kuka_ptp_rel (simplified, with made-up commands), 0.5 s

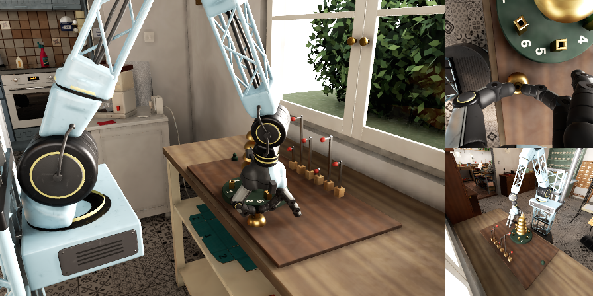R joints 10 23 -1 135 37 26 -33, 518 -16 44, 6 25 -97, 98 -20 0, 9, tips 0 -19 158, 30 108 170, 0 13 160, -30 108 170. Torso joints 421. Base. Camera 41 -703 529, 45 83 -33, 88 -48 -2

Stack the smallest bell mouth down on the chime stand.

PTP_REL {A1 -0.38, A2 -0.70, A3 -0.41, A4 -0.08, A5 -0.64, A6 0.71, A7 0.78}
GRIP(0.0)
SET_index({index_x 0.0, index_y -8.7, index_z 4.1})
SET_ring({ring_x 0.0, ring_y -4.0, ring_z 2.4})
